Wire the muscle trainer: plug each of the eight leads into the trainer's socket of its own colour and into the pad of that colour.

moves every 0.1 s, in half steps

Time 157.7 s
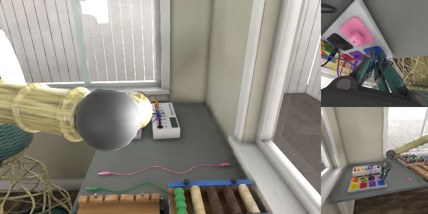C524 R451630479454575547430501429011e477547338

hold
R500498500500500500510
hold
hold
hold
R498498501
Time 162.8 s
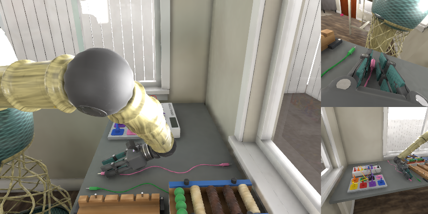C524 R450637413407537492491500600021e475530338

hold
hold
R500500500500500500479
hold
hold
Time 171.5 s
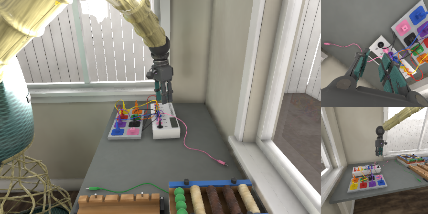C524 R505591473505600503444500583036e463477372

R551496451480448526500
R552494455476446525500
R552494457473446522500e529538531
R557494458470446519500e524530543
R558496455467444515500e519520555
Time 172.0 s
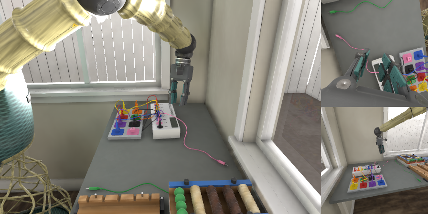C524 R521589460488597477411499545036e471489375

R557498458464442512500e513514563
R555498460463442508500e509508562
R554502462462442504500e506504559
R555506460461442500500e503500555
R555512460460442496500e499498548
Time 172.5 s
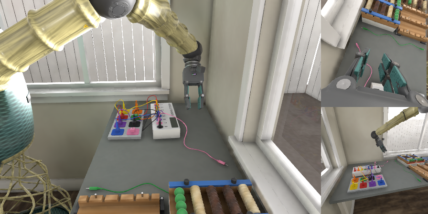C524 R536590449504582443400499492036e473492389

R554518461461442492500e496494538
R551524459461442488500e494490531
R551532457464442483500e494490522
R549540458466444480500e496494518
R549552458469448479500e502504516
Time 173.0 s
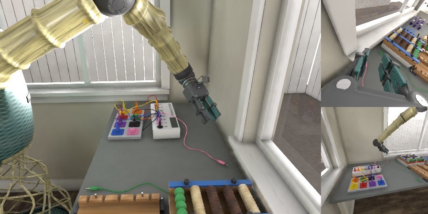C524 R550598437546557432417500444036e473491396

R548570456473452478500e509520516
R540580458478462479500e515536519
R531582469486478485500e522548519
R520572482494490491500e521548517
R508554492
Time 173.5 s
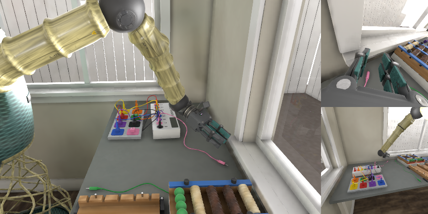C524 R558618428567540438432499427036e477501400

R501530498
R500512500
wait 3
R498498501
hold
hold
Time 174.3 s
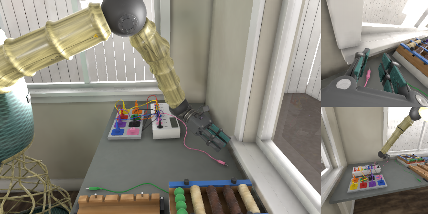C524 R558621428567540438432500426036e478503402

R499552502500500500489e513538511
R497596503501500502485e523572525
R499586502e518562522
R501542502500498500500e509532510
R496512501
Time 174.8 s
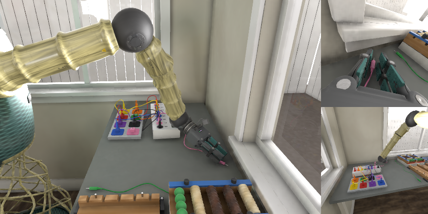C524 R558637429567541438432499426021e482515406

R498504501500500500479
R500504500500500500500
hold
hold
hold
hold
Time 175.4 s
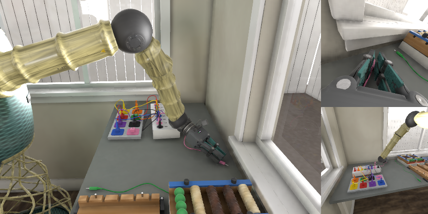C524 R558637429567540438433500426011e482515406

R500484500
R500460500500500500500
R500422500e484444478
R498392501e476426467
R498376501e468414467
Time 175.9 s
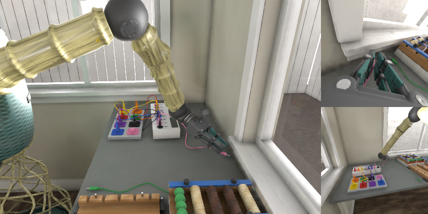C524 R558622429568541439433500426011e478504402

R498372501e462412469
R500370500e460416467
R499372502e460422467
R482394511506500507500e461430463
R460422521512498513500e463440454
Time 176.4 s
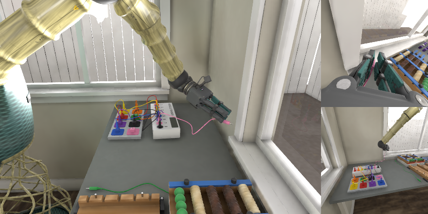C524 R557589430567543440433500426011e468482392

R437456534521496525500e470456442
R419486547530494535500e477474430
R410502551534494541500e485488423
R408506552534494542500e491500422
R409506554534492542500e496510424
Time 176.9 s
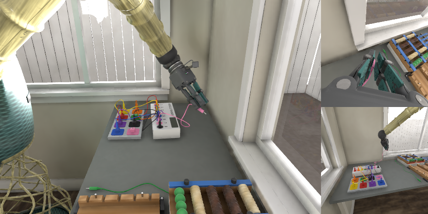C524 R535583442551575458437500422011e462475374

R409508554535492544500e501522429
R409508554533494545500e505530436
R407510554533494545500e511536443
R408512556533492545500e515544450
R406512557531492545500e519550457
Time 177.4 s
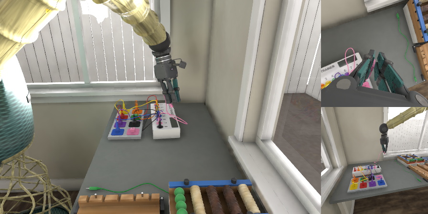C524 R510585456519597487443500418011e463482358

R404514557529494546500e524556466
R402514560529494546500e526558472
R401516562529494544500e528562480
R401520562526494543500
R406538557523494539500
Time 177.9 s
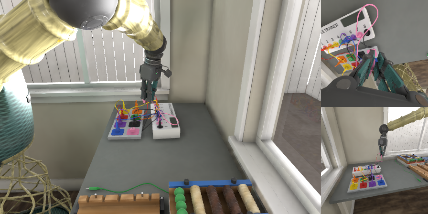C524 R484588472479597512449500414011e469496353

R415564552519496532500
R443596534511498518500e535566522
R472616518504500507500e532562525
R489614507e526552526
R496596501e520544519
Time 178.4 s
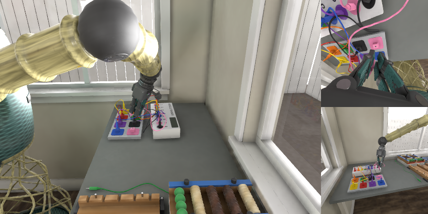C524 R471612480464591520451500413011e478512359

R498564499
R498538499
R500518500
hold
hold
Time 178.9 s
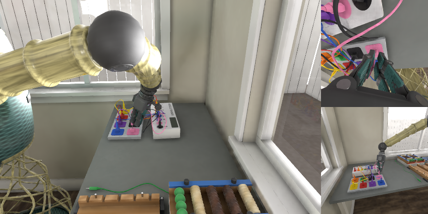C524 R471622480465591520450500413011e480516361

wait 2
R500502500502500501500
R501506498504500501500
R501510498504500501500
R500510500
R499510502
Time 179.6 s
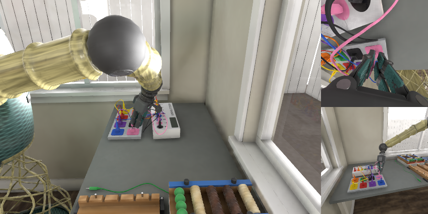C524 R471624480464591522450502413011e480518359

R499510502
R500506500
hold
hold
hold
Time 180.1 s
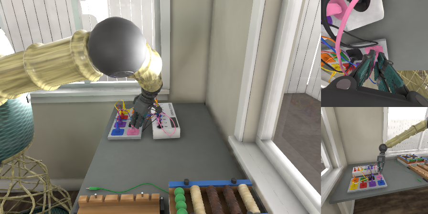C524 R471625480463590523450502413011e480519360

hold
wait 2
R500510500
R498516501497500497500
R498520501
R500520500
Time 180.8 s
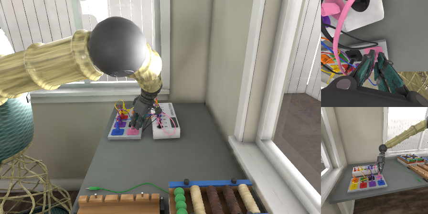C524 R471626480464591522451502413011e480519360

R500524500
R500528500497500497500
hold
hold
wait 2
R500508500498500499500
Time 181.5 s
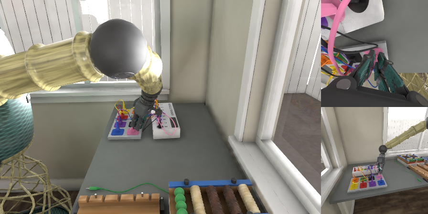C524 R471628480464590523451502413011e481520361

R498500501499500498500
hold
hold
R498500501500500500510
hold
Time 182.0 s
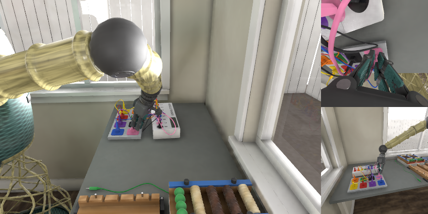C524 R471628480464591523450502413011e480519361

hold
R500498500
R500496500
R500482500499500502500e498500494
R500460500497500503500e495486495
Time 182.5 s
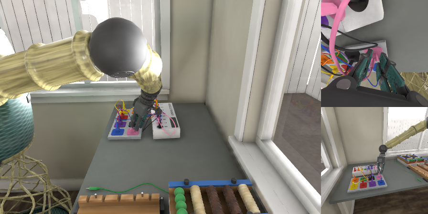C524 R471626480464590522450501413021e480519360

R500426500e487464489
R497396497498504499515e477446477
R491388482494516491500e463424464
R487394466489530484500e451406455
R481418451485542481500
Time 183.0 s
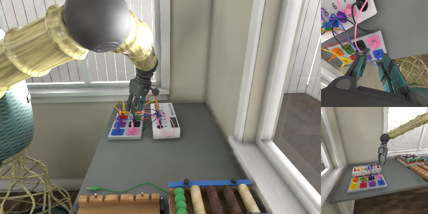C524 R469601476472593522440500420036e472502352

R476446442480550481500
R475468440476554480500
R474482441472554483500e440402514
R472490441469556486500e444408532
R474494441467556486500e449412547
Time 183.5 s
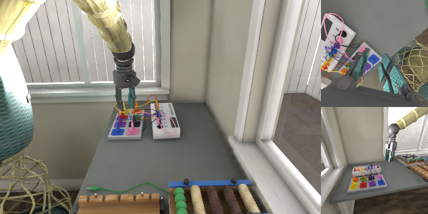C524 R462592460496600508409500459036e455475351

R474492443464558489500e452418559
R472494443463558494500
R473494445462558498500
R475494445463560502500
R477496446462560506500e487474551
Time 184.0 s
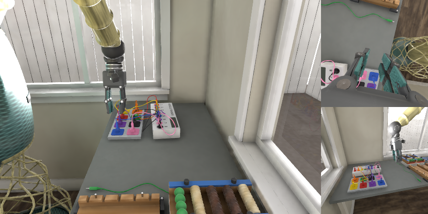C524 R455590444497597476401500512036e444457366

R477498446463560510500
R481502445465560516500
R481506445465560518500e515508523
R483512445468560521500e525522508
R487516444471560524500e531530494
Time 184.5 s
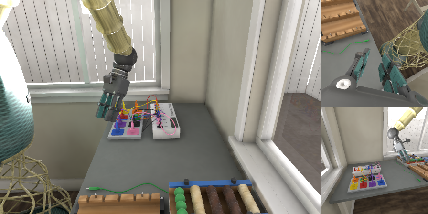C524 R450591429465583458423500564036e445457372

R488522441475558530500e538542479
R488530441477558531500e540550464
R489538439480558532500e542560449
R492544434484556533500e540568435
R491556430489552534500e540578425
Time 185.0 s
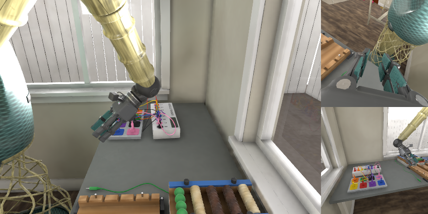C524 R447599412423559475468500595036e456472359

R489568430492548533500e537588422
R490584434496540530500e539596429
R490594441498530523500e539598446
R492592456498516515500e536584472
R495580472
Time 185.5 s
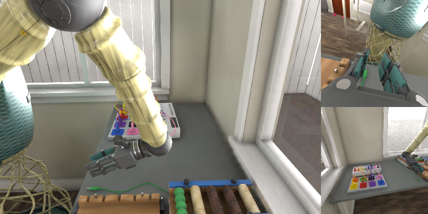C524 R445622395407537501501500600036e466497343

R497558488500500500500
R497536497
R498516499
hold
hold
